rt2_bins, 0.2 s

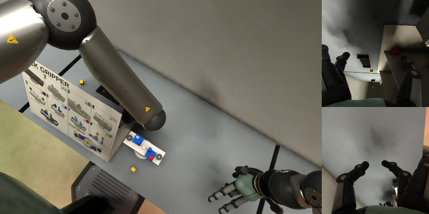R 403 -418 1003, -1 0 -100, -96 27 1, 30, tips 0 -25 145, 23 103 129, 0 23 147, -23 103 129. L 425 71 897, 4 48 -87, -100 6 -1, 125, tips 0 72 145, 23 -102 129, 0 -70 146, -23 -103 129. Base. Camera 274 -121 1582, 37 10 -93, 51 -85 11

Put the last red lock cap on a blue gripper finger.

0 128 128 128 128 128 128 195 128 128 128 128 128 128 128 128 128 128 128 128 127 129 126 128 128 128 2 128 128 128 128 128 128 128 128 128 128 128 128 128 128 128
